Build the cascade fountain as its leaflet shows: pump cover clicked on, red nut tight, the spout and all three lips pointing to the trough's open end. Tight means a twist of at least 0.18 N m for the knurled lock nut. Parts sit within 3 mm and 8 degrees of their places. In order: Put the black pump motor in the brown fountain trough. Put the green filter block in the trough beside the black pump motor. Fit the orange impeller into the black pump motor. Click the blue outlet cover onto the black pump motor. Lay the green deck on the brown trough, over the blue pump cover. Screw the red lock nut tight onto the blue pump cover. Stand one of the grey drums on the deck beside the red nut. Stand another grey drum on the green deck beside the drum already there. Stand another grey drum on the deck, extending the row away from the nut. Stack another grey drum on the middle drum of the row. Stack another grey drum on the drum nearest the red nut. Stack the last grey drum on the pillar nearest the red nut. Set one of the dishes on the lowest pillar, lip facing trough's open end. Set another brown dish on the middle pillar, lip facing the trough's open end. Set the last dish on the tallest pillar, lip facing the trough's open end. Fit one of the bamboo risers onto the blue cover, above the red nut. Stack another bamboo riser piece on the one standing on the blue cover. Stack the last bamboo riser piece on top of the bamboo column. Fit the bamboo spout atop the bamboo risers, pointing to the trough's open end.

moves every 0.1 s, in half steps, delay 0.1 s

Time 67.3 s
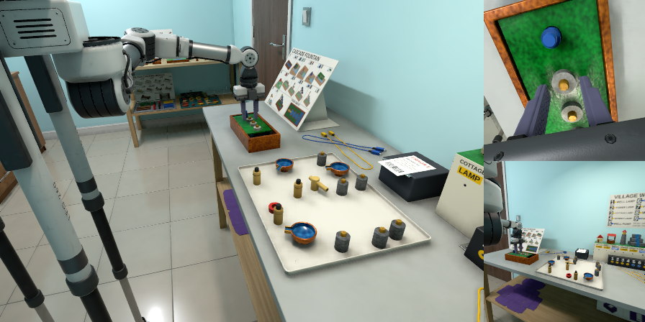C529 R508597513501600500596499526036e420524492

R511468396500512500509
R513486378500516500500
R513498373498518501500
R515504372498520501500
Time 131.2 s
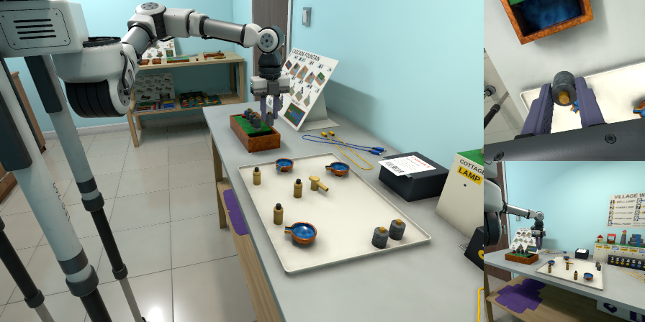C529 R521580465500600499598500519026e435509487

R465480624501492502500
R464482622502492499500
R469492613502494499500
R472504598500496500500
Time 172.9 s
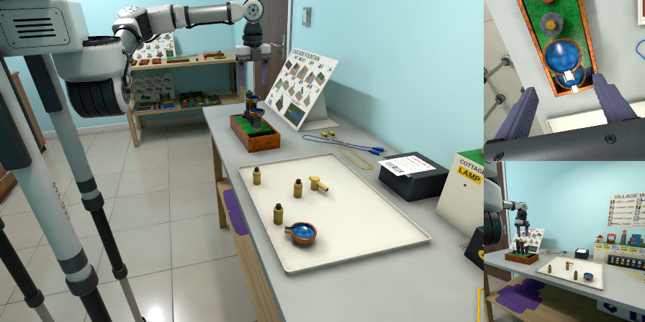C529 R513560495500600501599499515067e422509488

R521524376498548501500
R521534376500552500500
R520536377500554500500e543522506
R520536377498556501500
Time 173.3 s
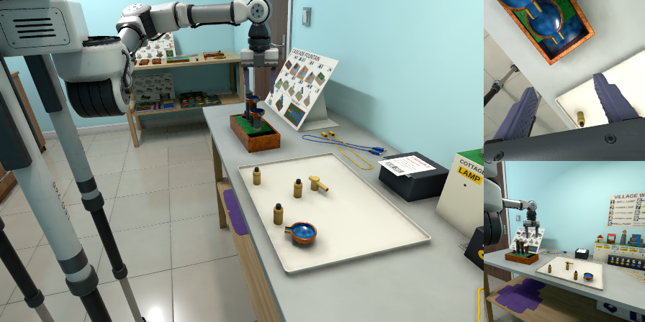C529 R516565468500600501598500479067e429511489

R520538377498560501500
R521538379497562499500
R521536379497562499500
R520536377500562500500
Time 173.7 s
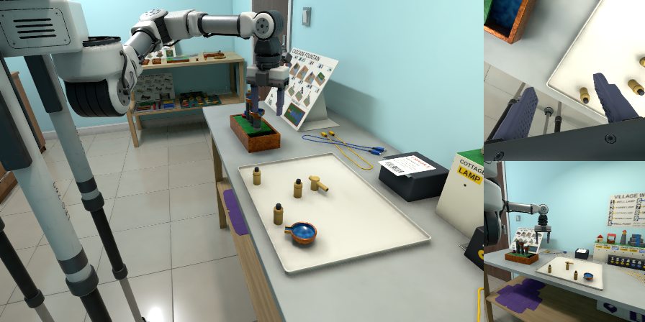C529 R520573442500600500579500439067e444515488

R520536377500564500500
R520536377498562501500
R521536379498560501500
R521536379499558498500
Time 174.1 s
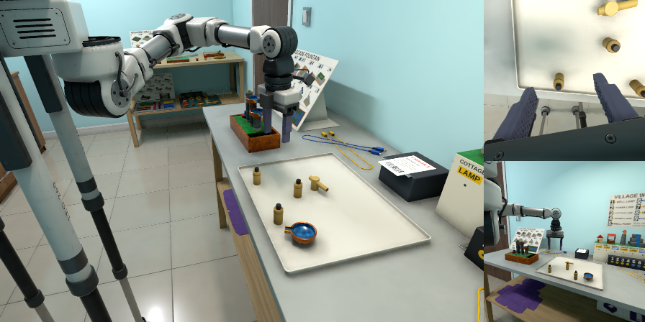C529 R524581416499600500543501410067e465519481

R521536379499556498500e601528443
R520536377500552500500
R522538378500548500500
R520538381497544499500
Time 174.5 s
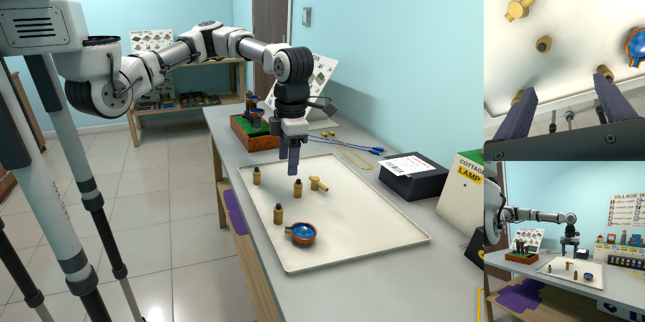C529 R528588389500600501504501400067e487524466

R517536389497536499500
R516536405499528498500
R513534431500520500500
R507528456500512500500
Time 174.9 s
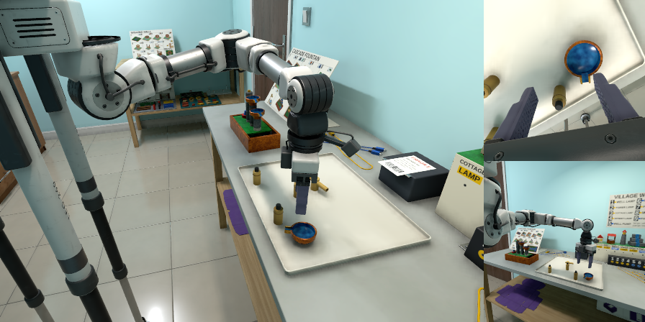C529 R531596369500600500481500402067e498528454

R504514480
hold
R500500500
hold
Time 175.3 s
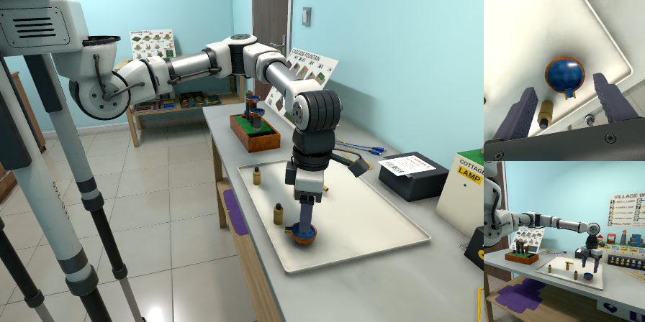C529 R531599363500600501475500403067e501530448

R498506501
R498522501
R498538501
R500544500
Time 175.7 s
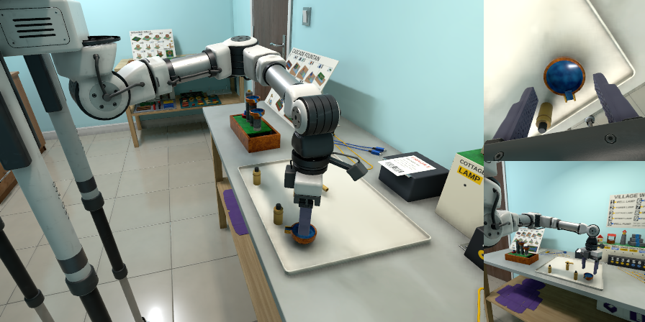C529 R531604363500600501476500403067e502532448

R499542498
R500532500
R500520500
R500510500
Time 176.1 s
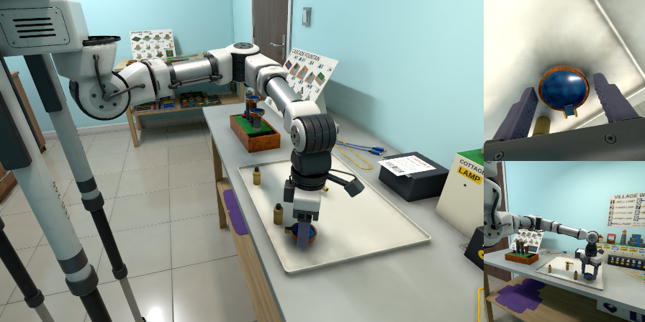C529 R531610363500600500476500403067e502535448

hold
hold
R500500500499500498475
hold
hold
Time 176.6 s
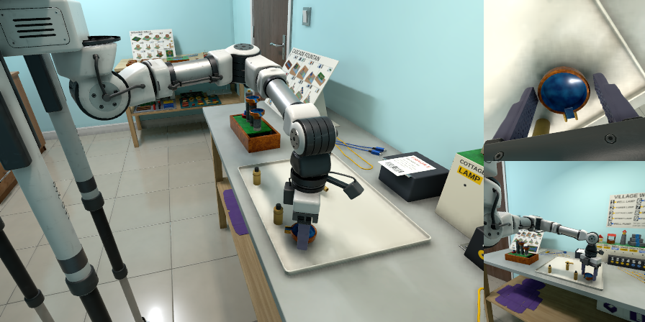C529 R531611363500600500476500403067e502535448

hold
hold
hold
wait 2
R499462503
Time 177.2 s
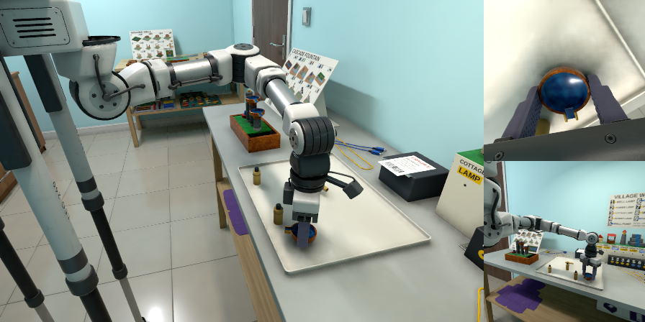C529 R531611363501600500476500403054e502535448

R498428514500498500500
R492424555500488500500e463466552
R482440600501476502500
R479454624499466503500
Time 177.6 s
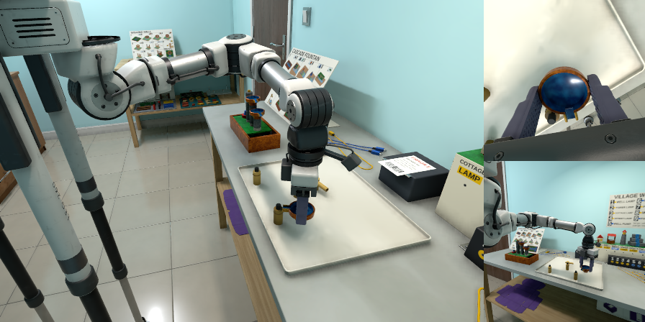C529 R530598371501600500481500402054e498530453

R477462630501460502500
R477464630500452500500
R477464630500448500500
R479464630501444502500
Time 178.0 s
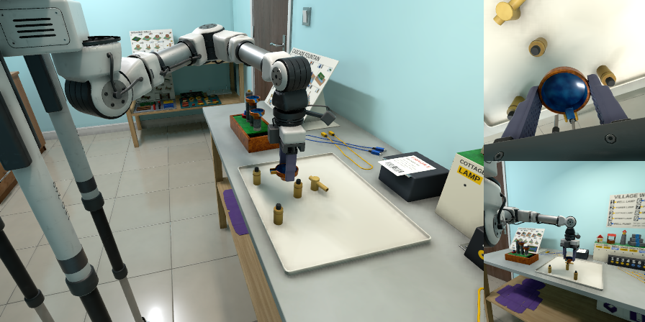C529 R525589402501600499518499402054e473523477

R478466629501442502500e394480552
R477466630501438502500e392484544
R477464630500436500500e394484534
R478464629500436500500e401480524
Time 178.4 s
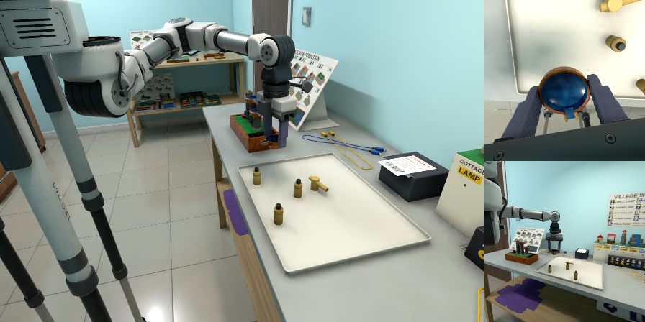C529 R521582426500600499554499416054e456520485

R478464629503436501500e408478516
R479464630503434501500e418480509
R479464630500436500500
R477466630500438500500
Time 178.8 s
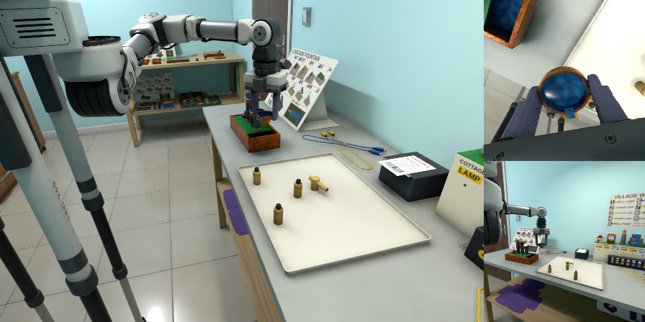C529 R517575454500600500587500451054e435516490

R477466630501440502500
R478464629501442502500
R478464629502446499500
R477464630502452499500
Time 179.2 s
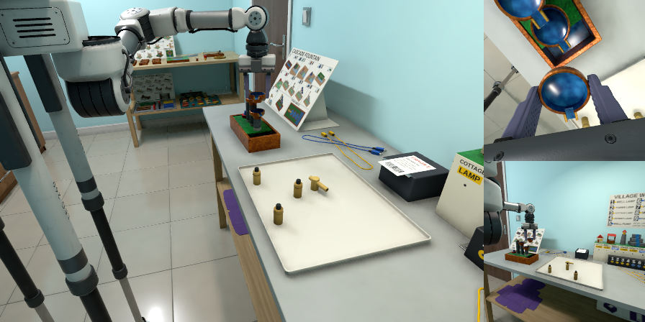C529 R513567482500600499600500493054e423512489

R478466627503456501500
R480476619501464502500
R484488604502472499500
R490510574502484499500
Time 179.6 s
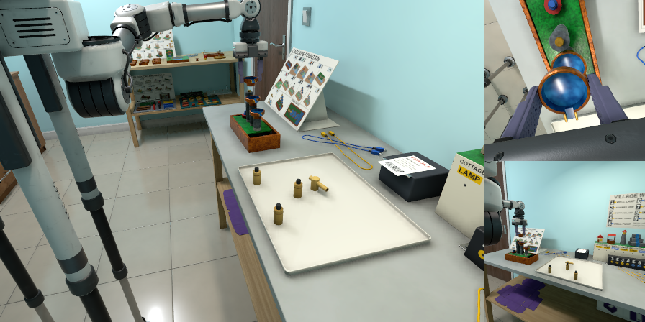C529 R509561510500600499597500525054e420510489

R494528543
R499524516
R500510504
hold
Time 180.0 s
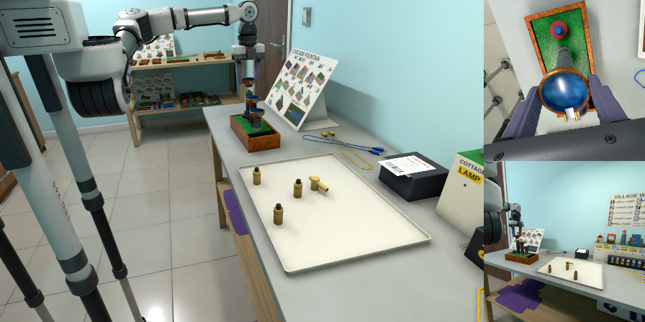C529 R508565516500600500596500527054e421512489

hold
R502502499
R502504499
R499508498
R499510498e500514504
